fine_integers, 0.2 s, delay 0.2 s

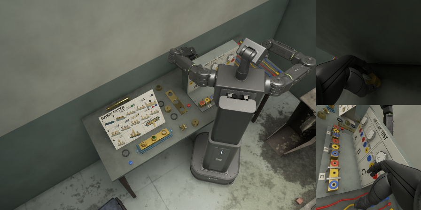R 483 -101 204, 0 -1 -100, -2 100 -1, 70, tips 12 -2 105, 20 80 105, 5 80 105, -8 34 56, -18 33 49. L 488 254 36, -1 1 -100, 0 100 1, 19, tips 11 -22 104, 22 -54 106, 4 -54 104, -8 -34 48, -18 -34 44. Base. Camera -884 181 1692, 49 18 -85, 22 -97 -8
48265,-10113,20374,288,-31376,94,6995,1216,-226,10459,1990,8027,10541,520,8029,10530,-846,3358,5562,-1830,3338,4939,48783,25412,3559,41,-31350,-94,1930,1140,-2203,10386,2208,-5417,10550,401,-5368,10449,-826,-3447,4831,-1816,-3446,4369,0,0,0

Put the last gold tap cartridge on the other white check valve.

48251,-10121,20402,288,-31379,96,7030,1177,-296,10417,2024,8019,10535,488,8123,10527,-849,3350,5563,-1808,3339,4930,48846,25447,8903,34,-31358,-98,423,1650,-4893,9381,1740,-3854,10024,428,-4348,10022,-829,-3474,4776,-1763,-3380,4406,-10,11,1
